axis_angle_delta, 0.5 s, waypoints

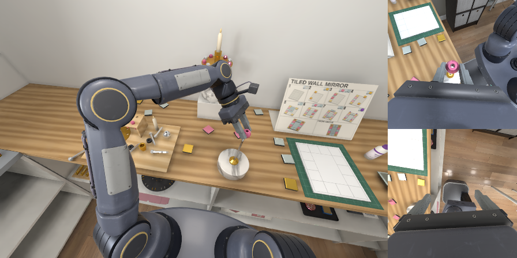R 118 -485 1192, 0 0 -100, -98 -21 0, 110. L 396 -128 1114, -32 -56 -77, -87 50 1, 32. Base. Head 8 49. Camera 48 9 1504, 65 9 -75, 14 -99 0

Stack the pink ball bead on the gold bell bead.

right position: 0.0 0.0 0.0; rotation: 0.40 0.80 -0.45 0.2
left position: 0.0 0.0 -1.3; rotation: 0.06 -0.05 1.00 0.9; gripper: 2.8
base: 0.0 0.0 0.0
